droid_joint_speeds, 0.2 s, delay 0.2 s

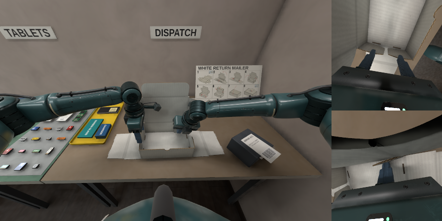R joints 95 34 -111 106 70 -54 79, 500 -78 853, 35 22 -91, 7 -98 -21, 0. L joints 88 33 -90 103 88 -89 -19, 442 105 901, 1 -1 -100, -100 -2 -1, 62. Torso joints 346. Base. Head -1 38. Camera 113 -2 1287, 79 -1 -61, -2 -100 0

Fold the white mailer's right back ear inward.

[-0.07, 0.47, 0.17, -0.02, 1.16, 0.09, -1.00, 1.00, 0.00, 0.00, 0.00, 0.00, 0.00, 0.00, 0.00, 0.42, 0.000, 0.000, 0.000, 0.00, 0.00, 0.00]
